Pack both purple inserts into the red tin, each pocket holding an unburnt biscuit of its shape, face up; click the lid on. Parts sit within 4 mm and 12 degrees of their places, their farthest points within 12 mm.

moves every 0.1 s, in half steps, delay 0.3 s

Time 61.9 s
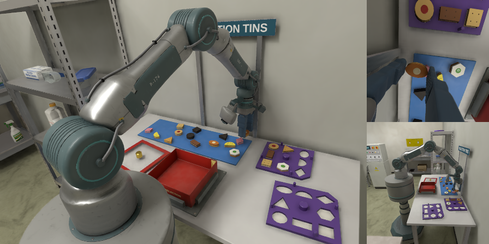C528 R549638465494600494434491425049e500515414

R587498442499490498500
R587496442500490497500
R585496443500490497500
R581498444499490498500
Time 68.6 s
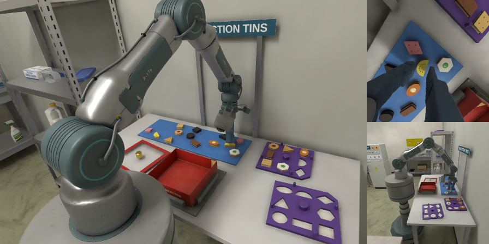C528 R531639460497599487480486403029e491507416

R498524499
R497520497499500498500
R498512499
R498506499
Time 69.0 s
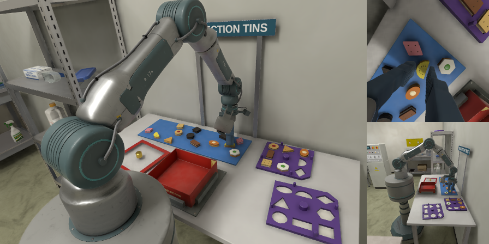C528 R531642460497599487480486403029e492509417

R498502499502502499491
R498498499
R498496499500500500500
hold
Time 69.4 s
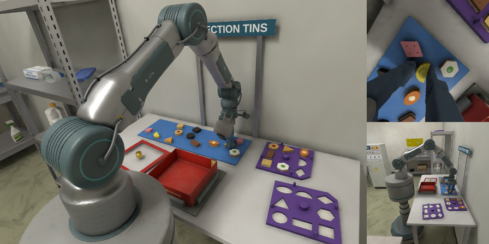C528 R531646459498599487480486403029e493512418

R498496499
R498488499
R498478499
R503468495500504500500
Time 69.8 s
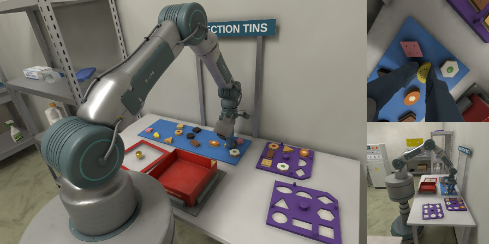C528 R531646459497599487479487403023e493511418

R511460493500512500500
R529466484500526500500
R544480474500540500500
R556492466500552500500
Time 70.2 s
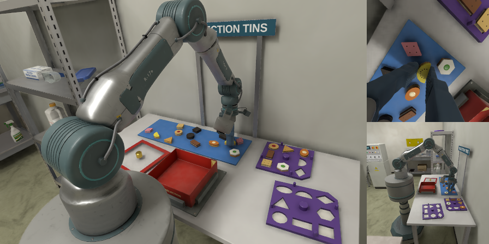C528 R532641459497599487477487404023e492509417

R561496464500558500500
R564498463500558500500
R564498465499558498500
R564496465500558497500
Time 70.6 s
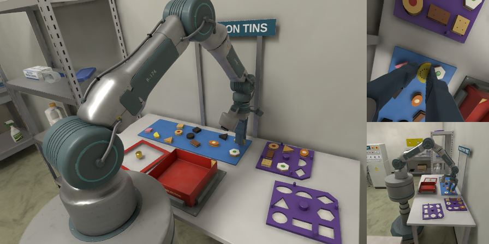C528 R542638453493599489448487416023e497508412

R563496464501558498500
R563496462500558500500
R563498462500558500500
R564498466501558498500
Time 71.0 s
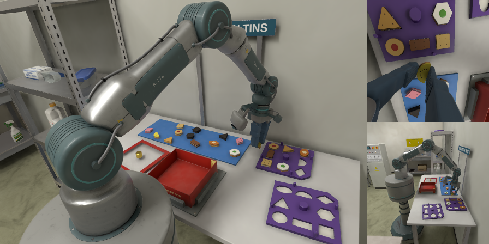C528 R557638446489599493416487447023e506512406

R564498464500558498500
R565496464500556498500
R565498465500556498500
R561496466500556498500
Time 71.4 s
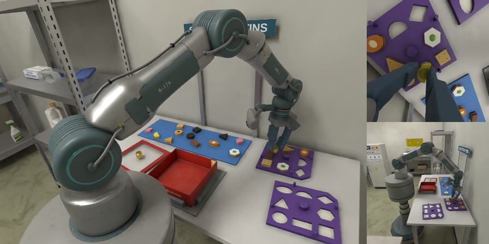C528 R571638438486599498402486488023e514517399

R555500469500552500500
R546500473500542500500
R535504479499530498500
R520504487499520498500
